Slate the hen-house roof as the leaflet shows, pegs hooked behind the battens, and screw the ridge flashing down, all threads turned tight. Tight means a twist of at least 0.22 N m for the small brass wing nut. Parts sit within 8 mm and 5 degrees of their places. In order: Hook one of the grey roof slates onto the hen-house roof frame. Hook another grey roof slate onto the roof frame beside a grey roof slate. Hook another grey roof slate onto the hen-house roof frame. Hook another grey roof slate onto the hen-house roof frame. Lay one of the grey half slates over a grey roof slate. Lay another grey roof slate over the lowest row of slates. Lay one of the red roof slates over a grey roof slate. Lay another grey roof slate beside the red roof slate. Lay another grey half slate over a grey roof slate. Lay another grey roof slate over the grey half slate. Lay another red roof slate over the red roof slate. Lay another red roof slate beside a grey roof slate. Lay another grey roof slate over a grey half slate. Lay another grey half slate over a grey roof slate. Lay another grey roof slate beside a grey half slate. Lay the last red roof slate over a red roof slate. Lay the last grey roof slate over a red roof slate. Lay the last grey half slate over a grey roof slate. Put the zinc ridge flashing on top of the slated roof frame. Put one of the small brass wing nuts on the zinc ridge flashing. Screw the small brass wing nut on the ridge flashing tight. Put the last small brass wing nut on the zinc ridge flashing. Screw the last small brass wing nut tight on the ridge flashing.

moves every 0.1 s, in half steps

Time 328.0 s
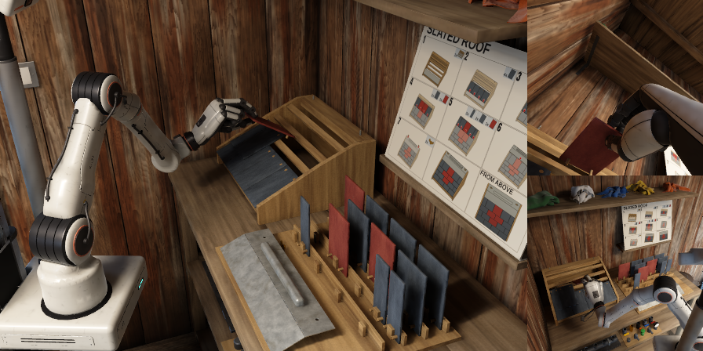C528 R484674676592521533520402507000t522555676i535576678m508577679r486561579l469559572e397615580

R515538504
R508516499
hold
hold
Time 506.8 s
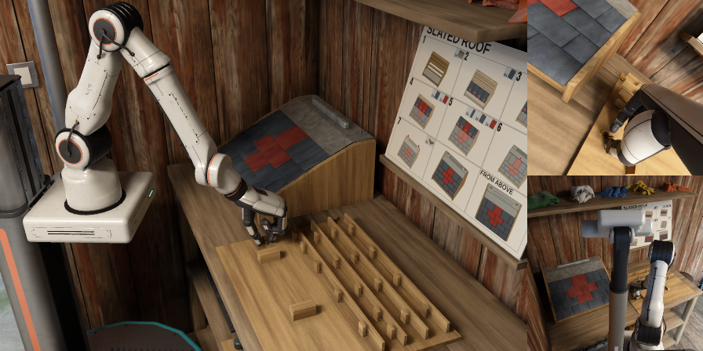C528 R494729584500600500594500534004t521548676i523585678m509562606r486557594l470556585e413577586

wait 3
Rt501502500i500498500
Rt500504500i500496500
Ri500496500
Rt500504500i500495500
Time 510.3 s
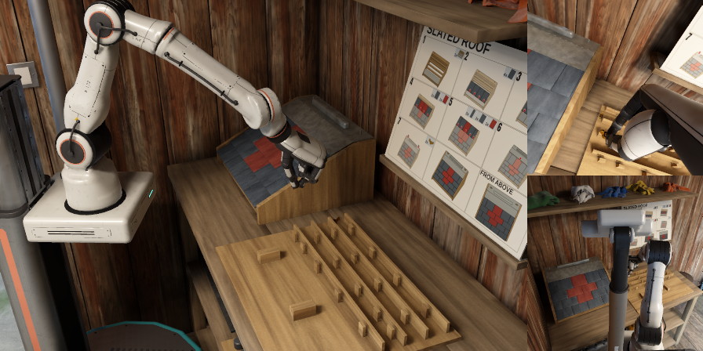C528 R520689596486597518598510519000t521557675i524575678m509564589r486560580l469559572e409574592

R561446541500518510500t505531487r500501499
R560448545497518509500
R559446551495520507500
R558448556493522505500
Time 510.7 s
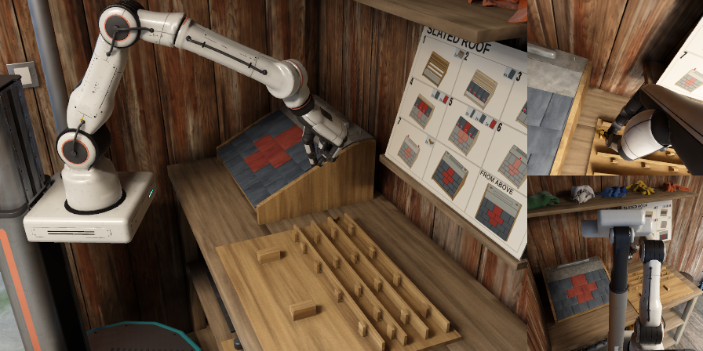C528 R534678605481596519598518505000t522557676i524575678m509564589r486561579l469559572e416577595

R556450560492524503500
R553452562490526502500
R552456569490528500500
R551464575487530496500
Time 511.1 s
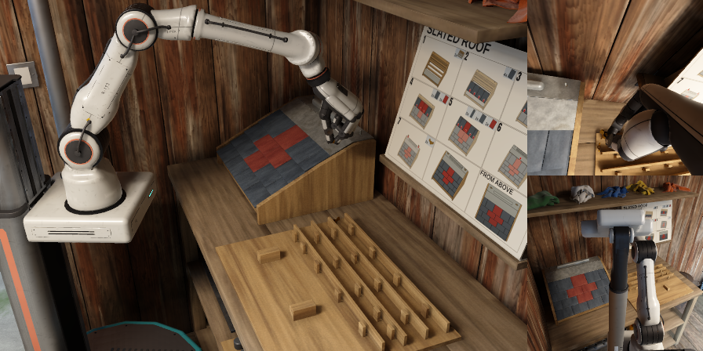C528 R547668619482597516597520485000t522557676i524575678m509564589r486561579l469559572e423581602

R550470581487530492500
R548476585486530490500
R545484588486530486500
R543492592485530484500
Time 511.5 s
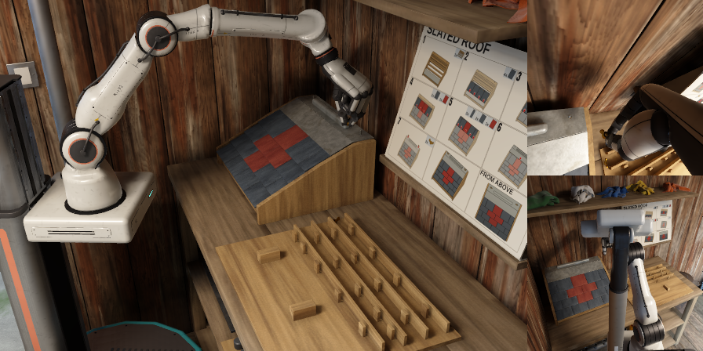C528 R559663638492599508591511460000t522557676i524575678m509564589r486561579l469559572e432589614

R536500585487530484500t506531486
R530508574487528484500
R519514554488528486500
R507518531488526488500
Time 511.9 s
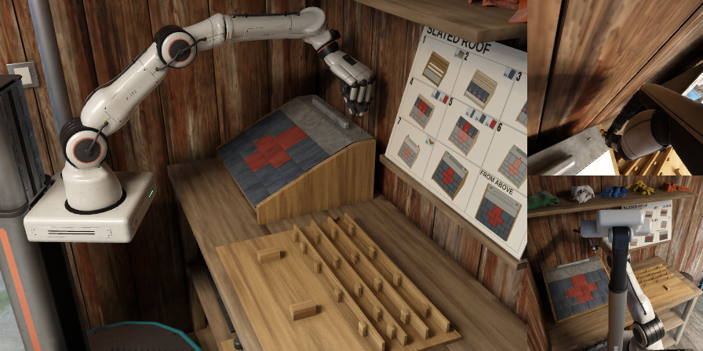C528 R567664654504600499580496441000t522557675i524575678m509564589r486561579l469559572e439602628

R500528510493516493500
R498536498
R497526494498500500500
hold
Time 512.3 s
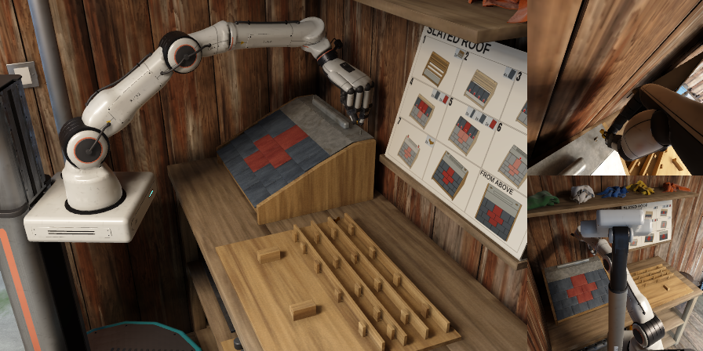C528 R567670655507600494575491435000t522557675i524575678m509564589r486561579l469559572e441605631

hold
R498498498
hold
R498502500
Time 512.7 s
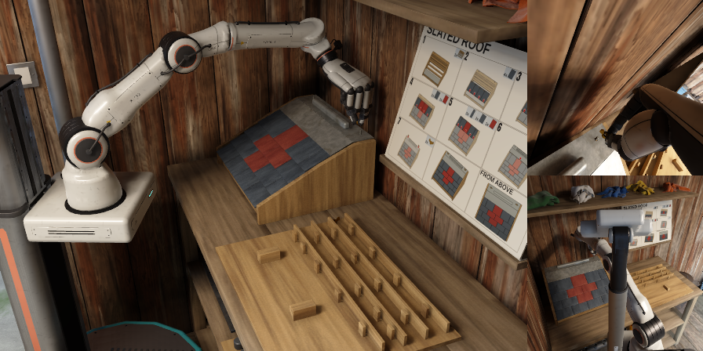C528 R567670655507600494576491435000t522557675i524575678m509564589r486561579l469559572e441606631

R498504502
R499508504
R499508504
R499506504
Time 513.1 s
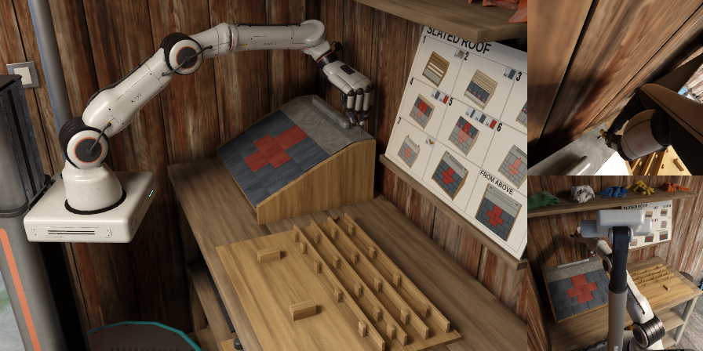C528 R568672656507600494576491435000t522557675i524575678m509564589r486561579l469559572e442607632

R500506502
R500506498
R499506494
R499506492
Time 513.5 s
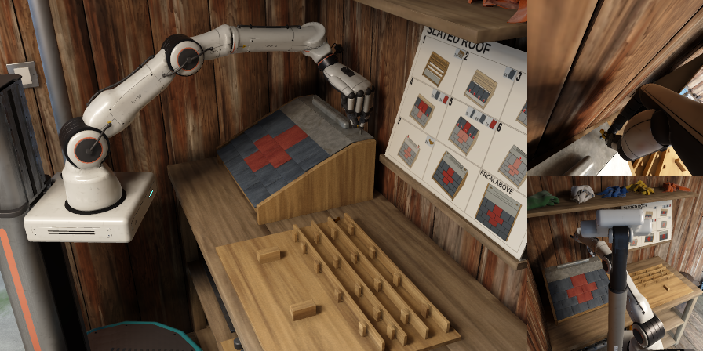C528 R568674657507600494576491435000t522557675i524575678m509564589r486561579l469559572e442608632

R499506492
R501506494
R501506494
R499508496
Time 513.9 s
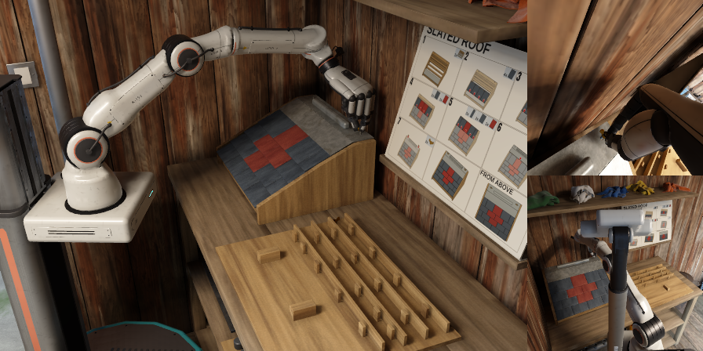C528 R569676656507600494576491435000t522557675i524575678m509564589r486561579l469559572e442608632

R496508499
R496510499
R498496498
hold
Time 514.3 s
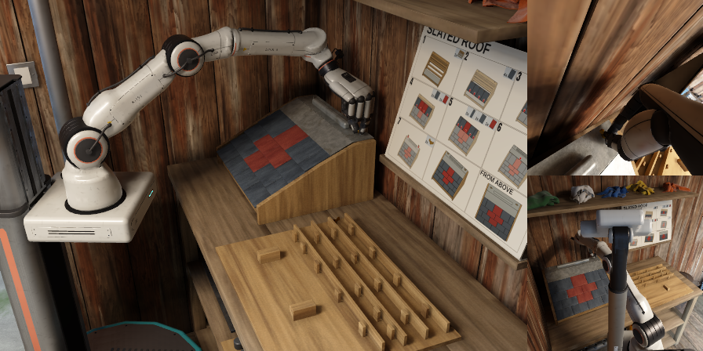C528 R569677656507600494576491435000t522557675i524575678m509564589r486561579l469559572e442608632

hold
hold
hold
hold
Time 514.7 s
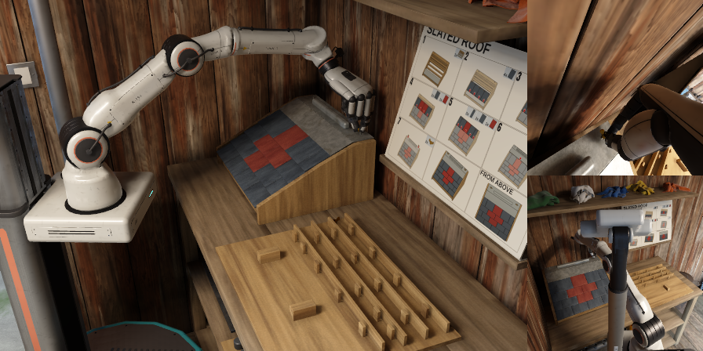C528 R569677656507600494576491435000t522557675i524575678m509564589r486561579l469559572e442608632

R500498498
R500500500
R496500501
R494500501
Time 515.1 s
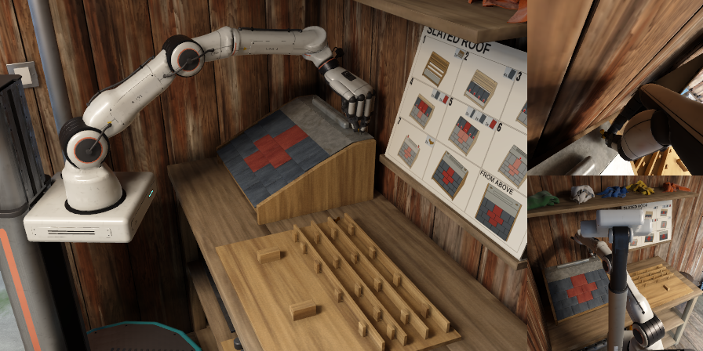C528 R569677656507600494576491435000t522557675i524575678m509564589r486561579l469559572e443608632

R493498497
R493496495t507531487
R495496493
R497498492
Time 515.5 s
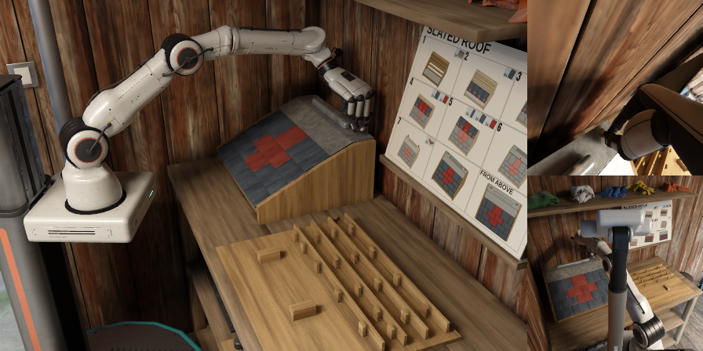C528 R568677656507600494576491435000t523557676i524575678m509564589r486561579l469559572e442607632

R501496492
R503496493
hold
R502498498
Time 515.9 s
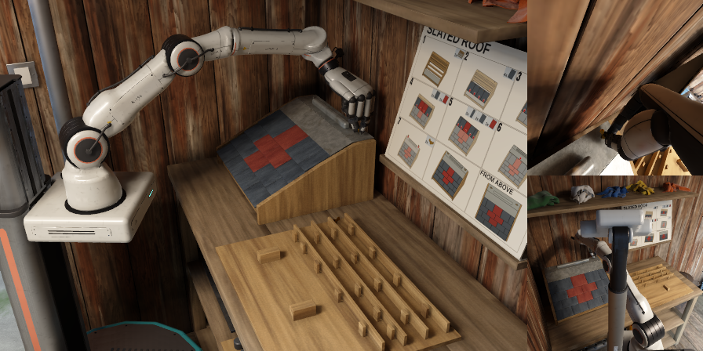C528 R569677656507600494576491435000t522557676i524574678m509564589r486561579l469559572e442608632

R502498500
R498498502
R496498501
R494498499
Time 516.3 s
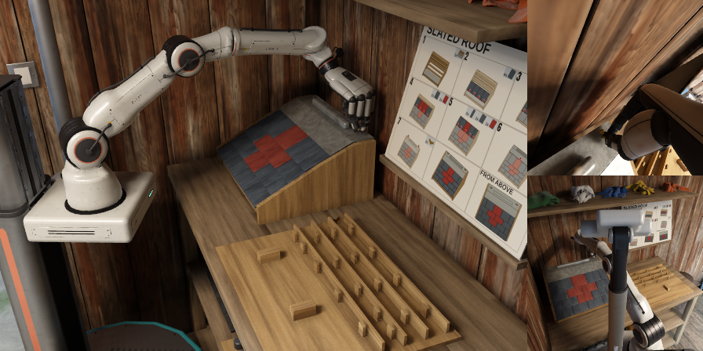C528 R569677656507600494576491435000t522557676i524575678m509564589r486561579l469559572e443608632

R495498497
R497496494
hold
hold
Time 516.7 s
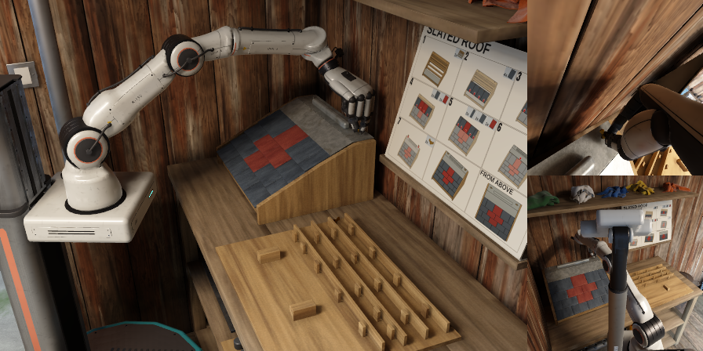C528 R569677656507600494576491435000t523557676i524575678m509564589r486561579l469559572e442608632

R497498496
hold
R498500498
R498502498
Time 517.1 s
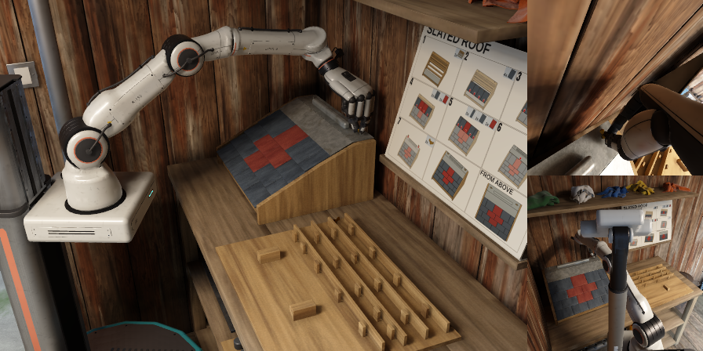C528 R569677656507600494576491435000t523557676i524575678m509564589r486561579l469559572e442608632

R498504498
R498506498
R498506498
R498498498
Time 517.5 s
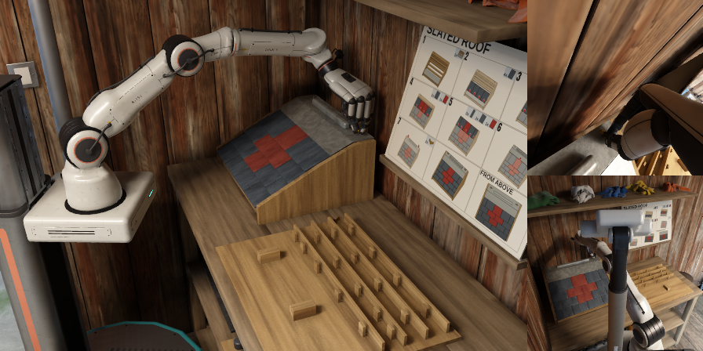C528 R569678656507600494576491435000t523557676i524575678m509564589r486561579l469559572e443608632

hold
R497498496
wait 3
Rt507530487i505471486
Rt503515495i502485495
Rt500499500i501500500
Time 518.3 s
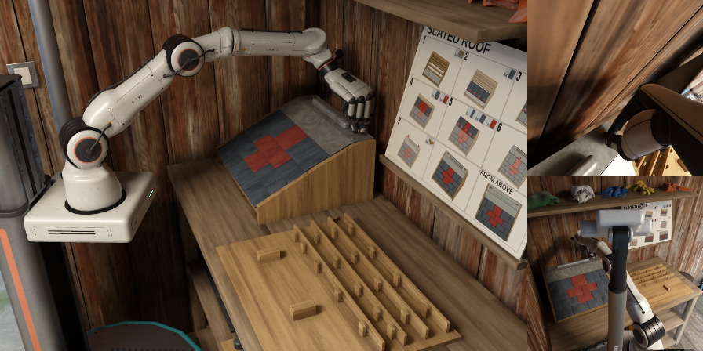C528 R569678656507600494576491435000t522557676i524575678m509564589r486561579l469559572e442608632

R497498496500500502500i501501500
Rt500499500i500501500
Rt500499500i499502500
Rt500497500i499503500
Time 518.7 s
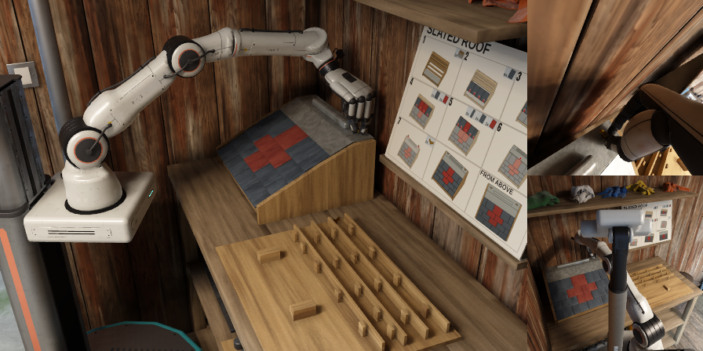C528 R569678656506600494576492435000t522554676i524577678m509564589r486561579l469559572e443609632

Rt499490500i498511499m500501504r500499502l500499502
Rt499483500i498516500m500498509r500497509l501497508
Rt499485500i498517500m500495509r500498507l501498505
Rm500498508r500499504l501498508
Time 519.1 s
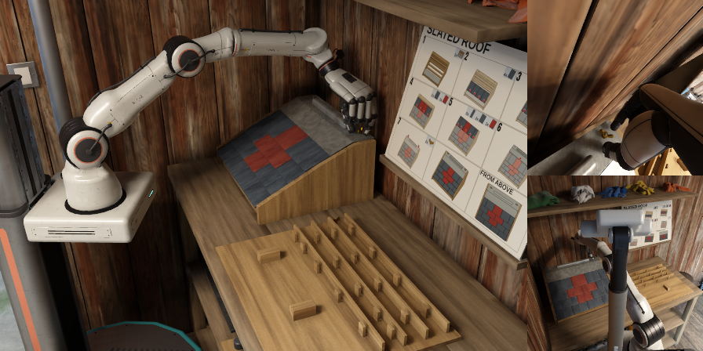C528 R569678656506600494576492435017t521539676i522593678m509562598r486558586l469557578e443609632

Rm500502505r500498505l501499506
Rm500502505
R497496496503504495500r500499504
R499494494509510492500r500500503
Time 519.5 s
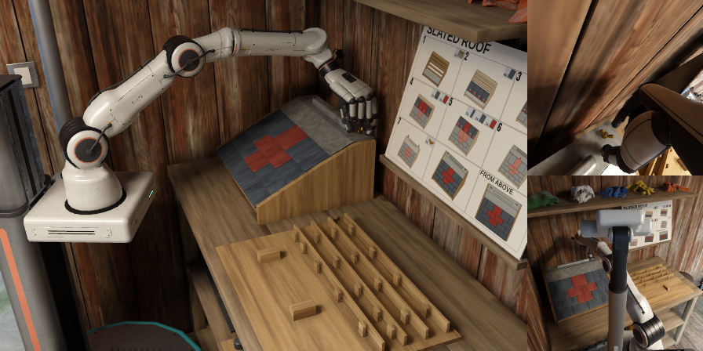C528 R569678656507600495575491434023t521536676i522598678m509562604r486556591l470556584e443608632

R499494496515514490500m499499502r500501502l500500501
R500498502514516488500r500501502
R501498508512516488500m500500501
R504498510513516490500
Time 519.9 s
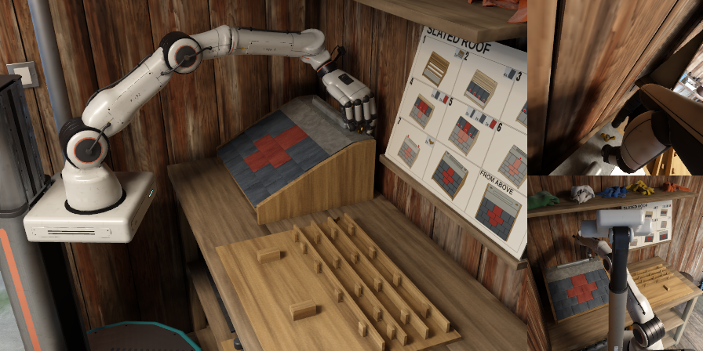C528 R570678657516599504566492425023t521535676i522598678m509561606r486557594l469556585e441606631

R509498505515516490500
R514500498515514490500
R526500486509510492500
R541498475
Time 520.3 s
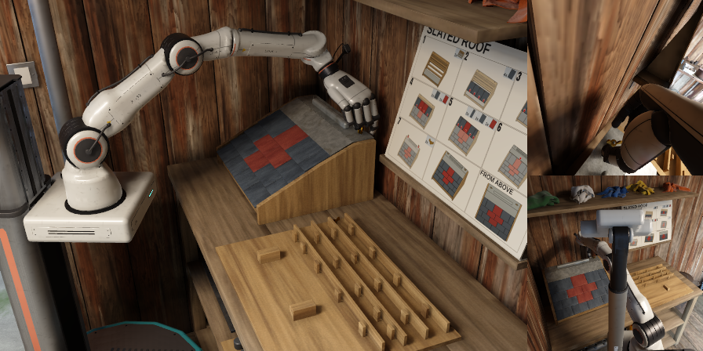C528 R574678657523597511558495418023t521535676i522598678m509562605r486557594l469556585e443608631

R537494466
R524492458
R501482455502500498500t501504500
R483472456t500505500
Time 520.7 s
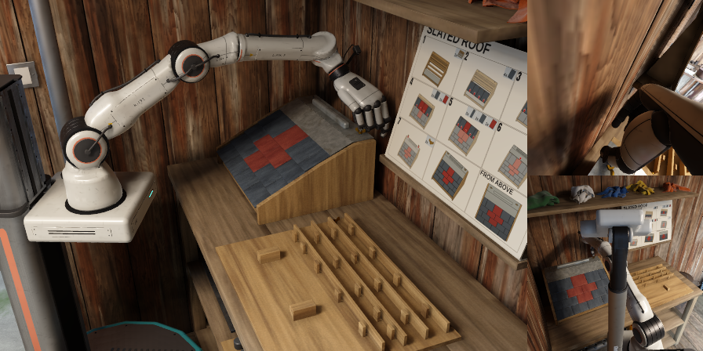C528 R580677650523597511557496418025t523534677i522598678m509562605r486557594l469556585e445610628

R467472469
R457484487t499501500
R459504507t500499500
R465524522
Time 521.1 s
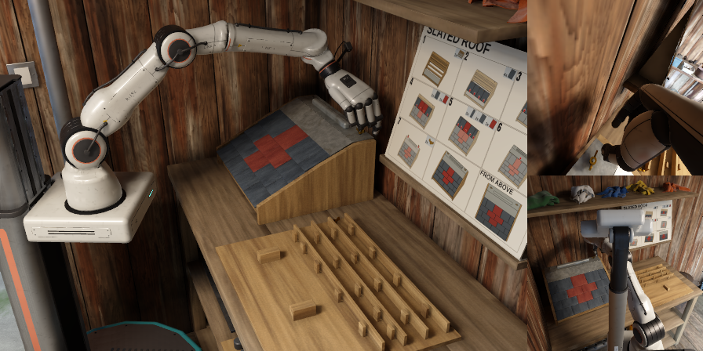C528 R572674647524596512557495418021t522537677i522598678m509562605r486557594l469556585e438599625

R479526534
R494512537t500499500
R511500533
R526498526
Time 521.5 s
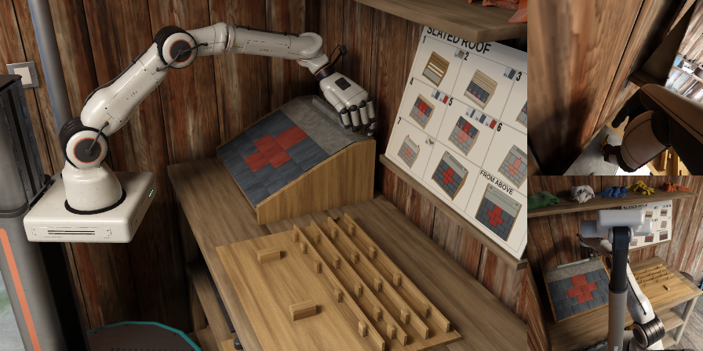C528 R571678654524596511557495418021t519537676i522598678m509562605r486557594l469556585e439602629

R536498512
R539498494
R532496473t504502500
R522492460
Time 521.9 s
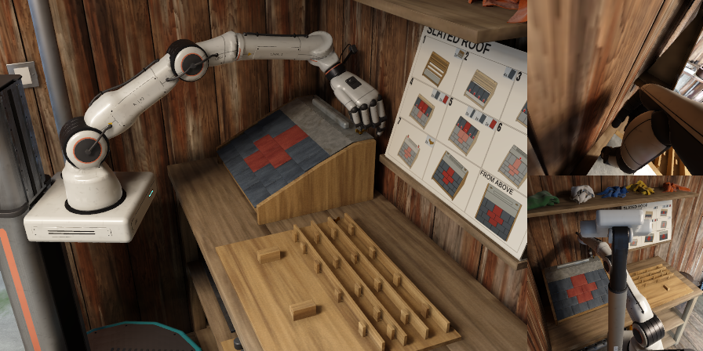C528 R579678654523597511557495418026t521532677i522598678m509562605r486557594l469556585e446611630

R503482455t502504500
R485472456t500505499
R469472469
R459484484t498502499
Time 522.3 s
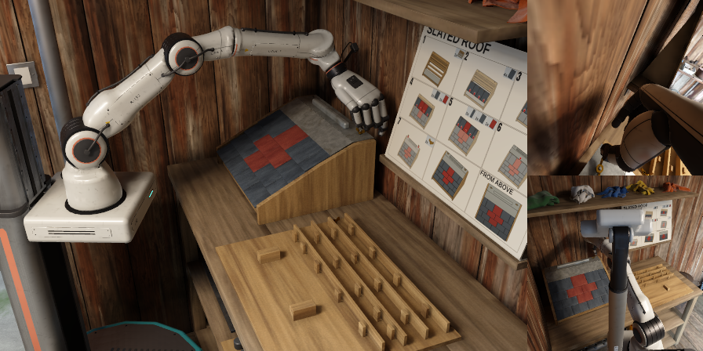C528 R577674646524596512557496418021t523537676i522598678m509562605r486557594l469556585e442604626

R458502503t498499500
R465522520
R479526534
R494514539
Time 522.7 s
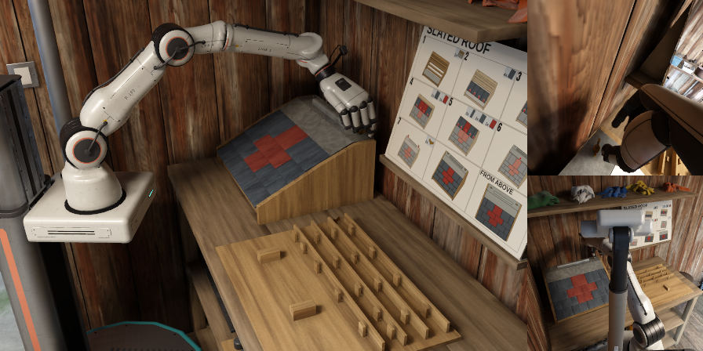C528 R570677650524596512557495418022t521536676i522598678m509562605r486557594l469556585e438599627

R512500535
R526498526
R536498512t503497501
R539498494t505499501
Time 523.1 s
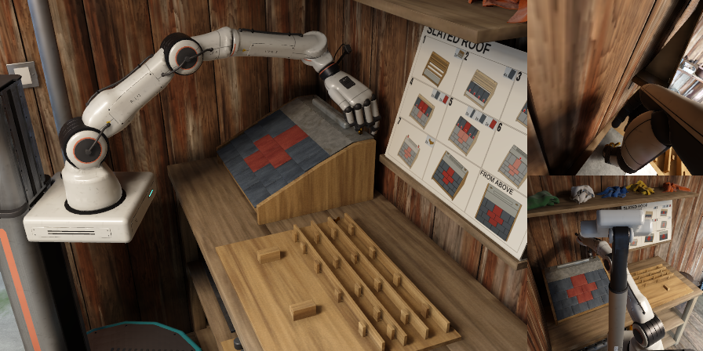C528 R575678656523597511557495418024t518534677i522598678m509562605r486557594l469556585e443608630

R534494472
R522492458t504503500
R503484455t502505499
R483472456t500505499
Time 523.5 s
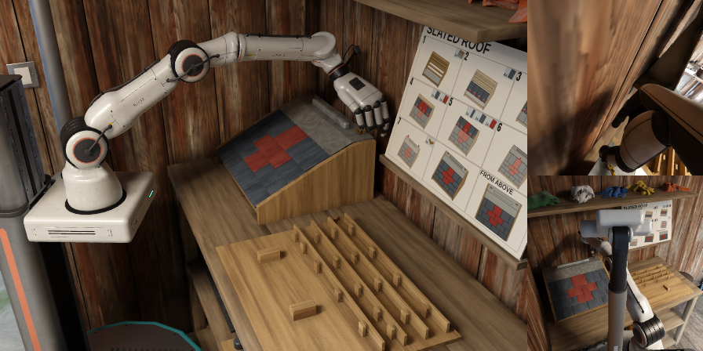C528 R580677650523597511557496418025t525534677i522598678m509562605r486557594l469556585e446610628

R467472469t498504499
R459482484t497501500
R460504504t498499500
R465524522
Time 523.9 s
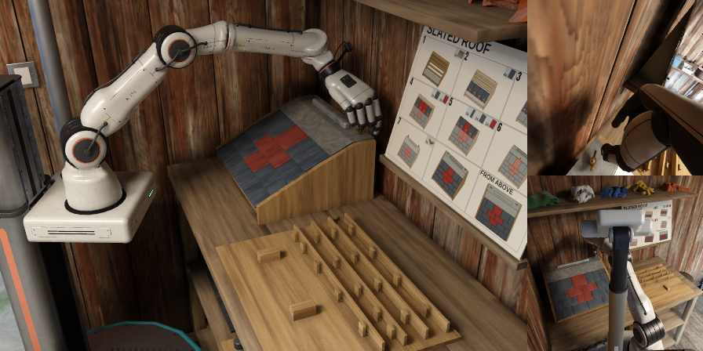C528 R572674647524596512557495418022t522537677i522598678m509562605r486557594l469556585e439599625

R479526534t499499500
R494512537
R511500533
R526496526
